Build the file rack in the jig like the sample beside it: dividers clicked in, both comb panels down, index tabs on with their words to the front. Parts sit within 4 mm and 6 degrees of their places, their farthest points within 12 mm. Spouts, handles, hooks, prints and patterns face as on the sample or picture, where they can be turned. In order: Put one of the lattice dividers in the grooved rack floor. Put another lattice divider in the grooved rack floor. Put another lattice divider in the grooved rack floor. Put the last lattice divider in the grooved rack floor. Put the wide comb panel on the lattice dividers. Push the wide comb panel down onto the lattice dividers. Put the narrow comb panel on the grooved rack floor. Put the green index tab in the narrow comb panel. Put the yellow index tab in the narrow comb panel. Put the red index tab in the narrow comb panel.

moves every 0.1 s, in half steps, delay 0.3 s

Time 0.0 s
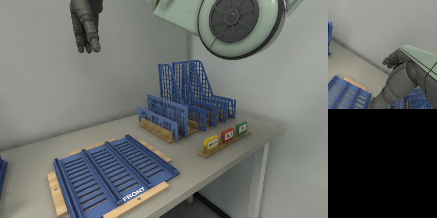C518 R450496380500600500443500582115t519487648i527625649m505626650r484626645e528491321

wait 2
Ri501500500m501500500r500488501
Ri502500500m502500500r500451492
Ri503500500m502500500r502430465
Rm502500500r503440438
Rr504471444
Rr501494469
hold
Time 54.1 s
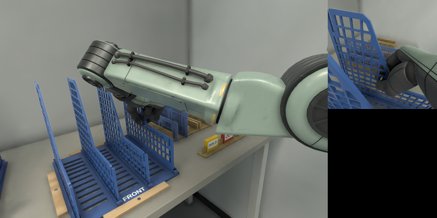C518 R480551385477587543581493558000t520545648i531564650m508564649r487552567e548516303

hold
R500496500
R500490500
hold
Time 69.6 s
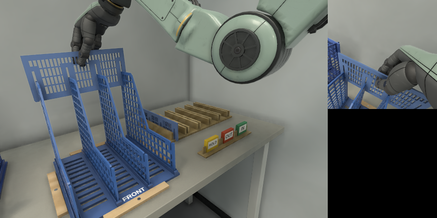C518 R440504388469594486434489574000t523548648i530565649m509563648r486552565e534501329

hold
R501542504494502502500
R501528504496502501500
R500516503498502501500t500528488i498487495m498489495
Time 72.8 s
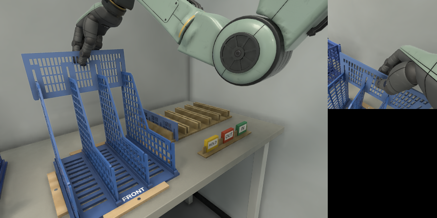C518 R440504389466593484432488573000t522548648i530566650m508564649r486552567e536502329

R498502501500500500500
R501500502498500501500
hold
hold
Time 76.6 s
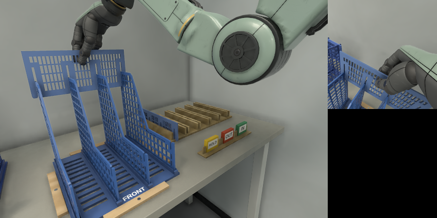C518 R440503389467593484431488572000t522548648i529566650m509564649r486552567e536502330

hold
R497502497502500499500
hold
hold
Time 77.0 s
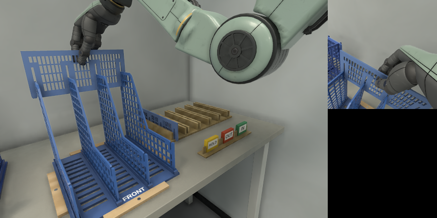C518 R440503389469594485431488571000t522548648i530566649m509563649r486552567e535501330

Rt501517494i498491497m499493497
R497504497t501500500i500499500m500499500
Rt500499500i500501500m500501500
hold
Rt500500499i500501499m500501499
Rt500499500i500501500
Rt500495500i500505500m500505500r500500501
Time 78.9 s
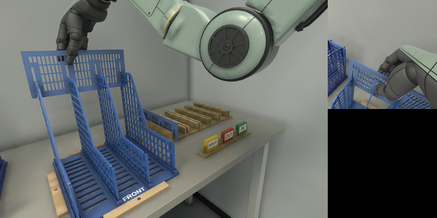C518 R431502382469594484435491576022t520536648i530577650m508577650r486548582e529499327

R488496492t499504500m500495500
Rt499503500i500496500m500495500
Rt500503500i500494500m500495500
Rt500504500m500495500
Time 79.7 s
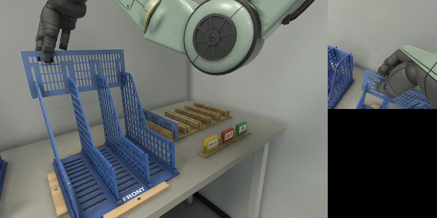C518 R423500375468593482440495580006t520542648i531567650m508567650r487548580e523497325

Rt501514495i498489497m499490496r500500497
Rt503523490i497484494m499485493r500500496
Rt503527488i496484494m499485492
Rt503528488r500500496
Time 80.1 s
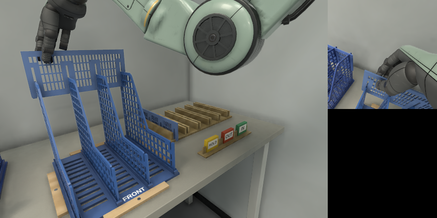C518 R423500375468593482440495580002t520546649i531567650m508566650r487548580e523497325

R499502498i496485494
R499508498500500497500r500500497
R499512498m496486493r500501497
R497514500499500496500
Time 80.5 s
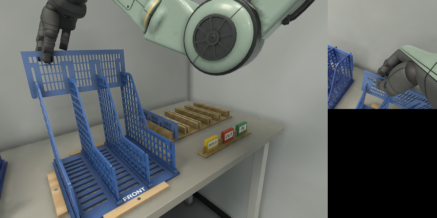C518 R423500375468593482440495580000t520547648i531564650m510564650r487548576e523497325

Rr500501497
R501506502
Rt504528488r500501497
hold
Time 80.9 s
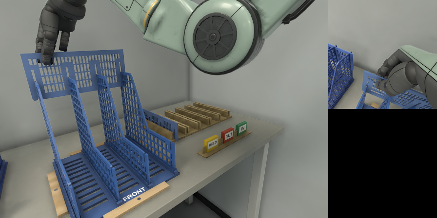C518 R422502375469593482440496580000t519546648i531563650m507564650r487549571e523496324

hold
Rr500501499
R500506500
hold
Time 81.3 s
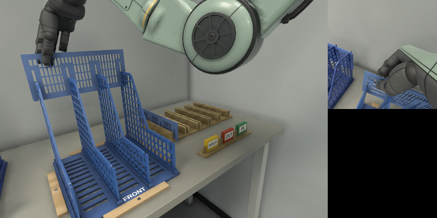C518 R422502375469593482440496580000t519546648i530563650m507563650r487550569e523496324

R500506500498500501500
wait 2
R501506502t503521492i498489496m500490495
R501508502t501507498i499496499m500496499
Rt500499500i500501500m500501500
hold
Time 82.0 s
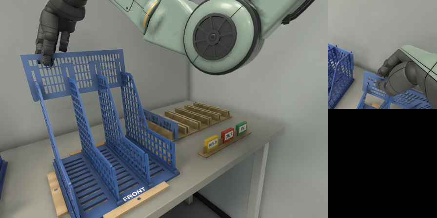C518 R422502375469593481440496580000t519546648i531563650m507563650r487551567e523497324

R500508500i500501500
Rt500500499i500501500m500501500
Rt500498500i500503500m500503500
Rt500493500i499509499m500509500r500499503
Rt500489500i500511499m501511499r500497507
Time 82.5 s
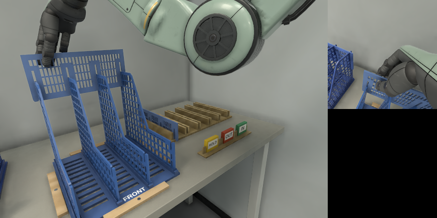C518 R422503375469593481440496580002t519544648i531565650m507565650r487551567e523497324

Rt500493500m501508500r500497508
Rt500498500r500498507
R504498502i500501501r500500505
R519498513r500500504
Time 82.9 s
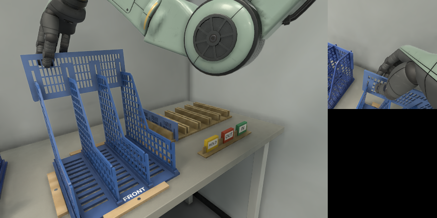C518 R422503375469593481440496580019t519536648i530574649m507574649r487549572e523497324

R534498526502500499500
R551496541
R564494551503500500500
R571494553
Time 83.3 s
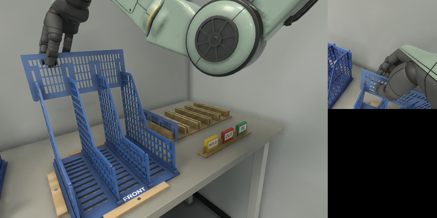C518 R425503377469593482440496580022t519536648i531577650m508576650r487548579e524497325

R571496553
R568496553502500499500
R566496550
R554496541503500500500
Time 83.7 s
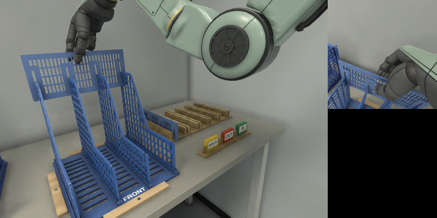C518 R439502388469594483440495580021t519536648i531577650m508576650r487548579e531500329

R542498533i500497499m501498500
R532498523502500499500t500504500i500494499m501495500
R525498518i500494500
R514498511m500495500
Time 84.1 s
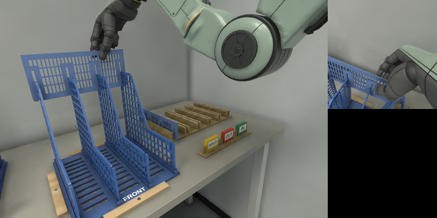C518 R452501398469594485440493580021t519536648i531576650m508576650r487548579e538501333

Rt500503500i500496500m500495500
Rt500503500i500495500m500495500
Rt500504500i500495500m500495500
Rt500504500i500495500m500495500
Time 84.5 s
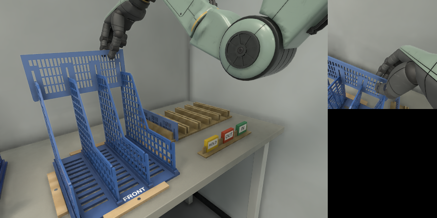C518 R457501401469594485440493580012t519540648i531571650m509571650r487548579e541501335

Rt500504501i500495500m500495500
Rt500504500i500499499m500500499
Rt500504498i499496498m499496498
Rt502516493i498491496m499491495r500501497
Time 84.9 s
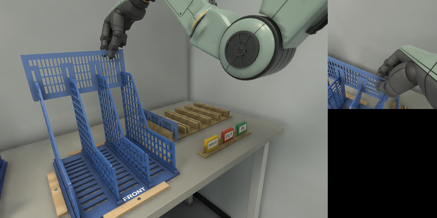C518 R457500402469594485440493580003t520543648i531566650m509566650r487548579e540501335

Rt503526489i496484494m498485493r500500496
Rt504530487i496483493m498484492
R502504499r500500497
R502510499r500500497
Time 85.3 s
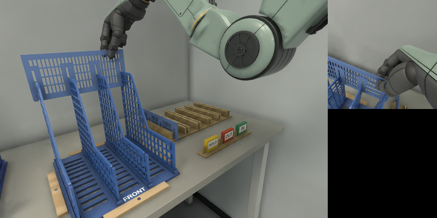C518 R457501402469594485440493580000t520546648i531564650m508564650r487549578e540501335

R503514500r500500497
R503518500498500501500r500501497
Rr500501497
R500518500
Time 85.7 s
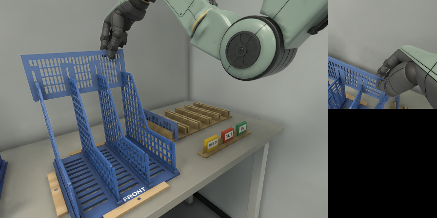C518 R457501402469594486440492580000t519546648i531563650m505563650r487548574e541501335

Rt504529487r500501497
hold
hold
R500512500t503530487r500502499
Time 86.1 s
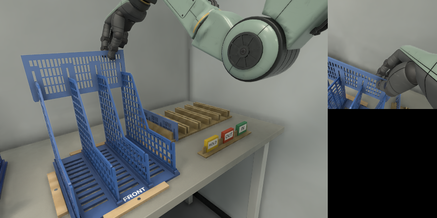C518 R457501402468594485440492580000t519546648i531563650m505563650r487549570e541502335

R500508500
R500510500
R500512500497500500500
R500514500
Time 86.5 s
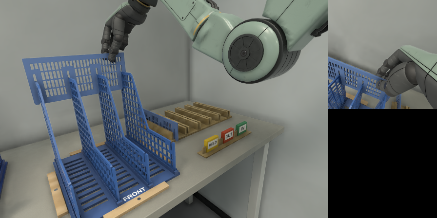C518 R457503402468594485440492580000t519546648i531563650m505563650r487551568e542502334

hold
hold
R500504500
R498510501
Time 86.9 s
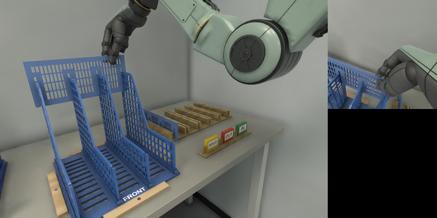C518 R457505402468593484440493580000t519546648i531563650m505563650r487552568e542503334

R500514503499498498500
R498518504
hold
hold
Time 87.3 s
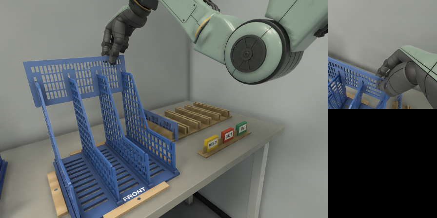C518 R457505402468593484440493580000t519546648i531563650m505563650r487552568e542503334

Rt503530487i495484493m502485492
R500502500
Rt502529488m500486493
R500508500497500500500t501527489i499485494m497490495
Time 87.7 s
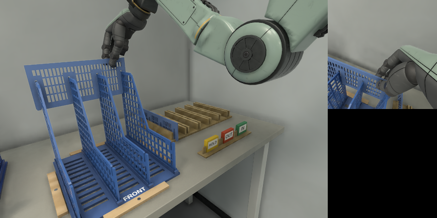C518 R457507402469594483440494579000t519546648i531563650m505563650r487552568e542503334

R498516501t501526489i500486494
R500522503t502525490i499486494m500488494
R498524501497500500500m499489494
R497532500t500524490m499490495
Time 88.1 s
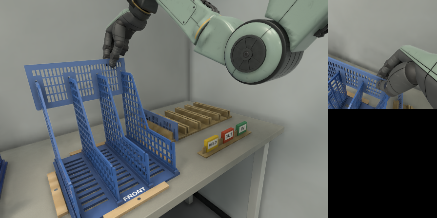C518 R457507402469593483440494579000t519546648i529563650m507563650r487552568e542503334

R497542500i497487494
R499548498t503524491i498488495m499489494
R497554500
R498544501
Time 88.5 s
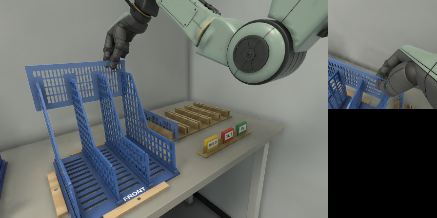C518 R457509403467593482440494580000t519546648i530562650m509563649r487552568e543503334

R499538498
R500536497
R497530500
hold
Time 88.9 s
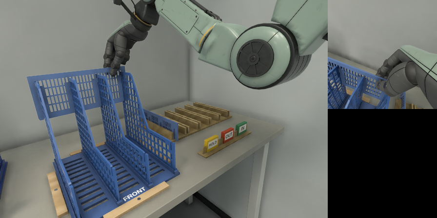C518 R457515403468593482440494579000t521546648i531563650m509563649r487552568e544505332

hold
R499522498t502527488i496486494m497487493
R499526498t503531486i496484493m497485492
R500528500t503532485i496484492
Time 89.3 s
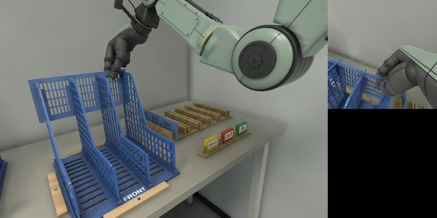C518 R457517402468593482440495580000t521546648i531563650m510563649r487552568e545505332

R500528500m499484491
R500526500
hold
hold
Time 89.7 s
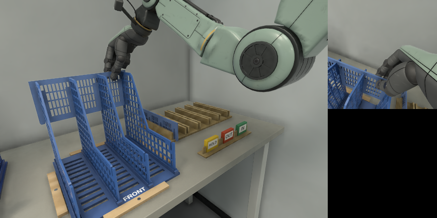C518 R457518402468593482440494580000t521546648i532563650m507563649r487552568e545506331

R498526501
R500530500
R500532500
R497534500
R497534500
hold
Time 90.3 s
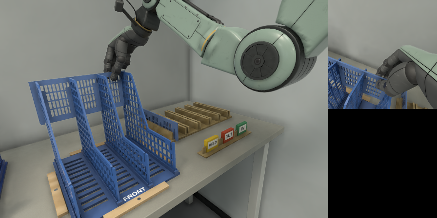C518 R457518402468593482440494579000t521547648i532563649m507563649r487552568e545506331

hold
R498520501t501516494i497492497m500492496
R500510500t500499500i500499500m500499500
R500508500i500501500m500501500
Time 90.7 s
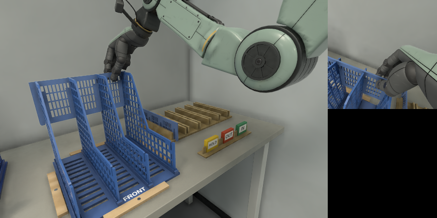C518 R457519402467593482440494579000t521547648i532563649m507563649r487552568e545506331

hold
Rt500500499i500501500
R499504498i500501500m500501500
Rt500496500i500505500m499505500r500500501
